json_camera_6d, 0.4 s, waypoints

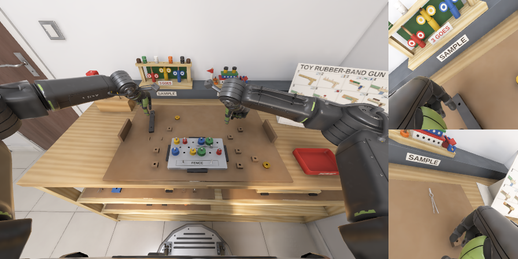R 162 -47 585, -6 64 77, 70 -52 48, 13, tips 15 27 125, 15 66 125, 7 44 74, -10 41 65, -21 39 59. L -230 -97 655, 0 70 72, 2 72 -70, 19, tips 15 -23 124, 15 -71 125, 7 -44 75, -10 -40 66, -22 -40 59. Base. Head 0 46. Camera 493, 0 -69 -72
{"right": {"position": [0.162, -0.047, 0.585], "rotation": [-0.709, -0.567, 0.420, 0.703, -0.520, 0.484], "gripper": 0.013, "thumb": [0.015, 0.027, 0.125], "index": [0.015, 0.066, 0.125], "middle": [0.007, 0.044, 0.074], "ring": [-0.010, 0.041, 0.065], "little": [-0.021, 0.039, 0.059]}, "left": {"position": [-0.230, -0.097, 0.655], "rotation": [1.000, -0.012, 0.016, 0.020, 0.718, -0.696], "gripper": 0.019, "thumb": [0.015, -0.023, 0.124], "index": [0.015, -0.071, 0.125], "middle": [0.007, -0.044, 0.075], "ring": [-0.010, -0.040, 0.066], "little": [-0.022, -0.040, 0.059]}, "base": [0.000, 0.000, 0.000], "head": [0.002, 0.802]}

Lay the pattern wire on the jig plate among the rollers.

{"right": {"position": [0.190, -0.092, 0.631], "rotation": [-0.292, -0.776, 0.559, 0.956, -0.218, 0.197], "gripper": 0.013, "thumb": [0.015, 0.027, 0.125], "index": [0.014, 0.066, 0.125], "middle": [0.007, 0.044, 0.074], "ring": [-0.010, 0.040, 0.066], "little": [-0.021, 0.039, 0.059]}, "left": {"position": [-0.229, -0.096, 0.655], "rotation": [1.000, -0.013, 0.017, 0.021, 0.717, -0.697], "gripper": 0.019, "thumb": [0.015, -0.023, 0.124], "index": [0.015, -0.070, 0.125], "middle": [0.007, -0.044, 0.075], "ring": [-0.010, -0.040, 0.065], "little": [-0.021, -0.040, 0.058]}, "base": [0.000, 0.000, 0.000], "head": [0.002, 0.802]}
